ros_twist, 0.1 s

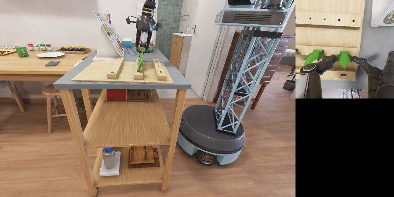R 548 460 928, 13 5 -99, 37 -93 0, 45, tips 0 -36 175, 30 124 157, 0 32 178, -30 124 158. Base. Camera 262 1193 1072, 27 -83 -48, -94 -33 5

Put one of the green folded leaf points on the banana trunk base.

twist: {linear: {x: 0.001, y: 0.002, z: 0.038}, angular: {x: 0.00, y: 0.00, z: 0.00}}
gripper: {position: 0.028}
thumb: {thumb_x: 0.000, thumb_y: 0.018, thumb_z: -0.005}
index: {index_x: 0.000, index_y: 0.000, index_z: 0.000}
middle: {middle_x: 0.000, middle_y: -0.019, middle_z: -0.004}
ring: {ring_x: 0.000, ring_y: -0.019, ring_z: 0.013}
cmd_vel: {linear: {x: 0.000, y: 0.000}, angular: {z: 0.00}}
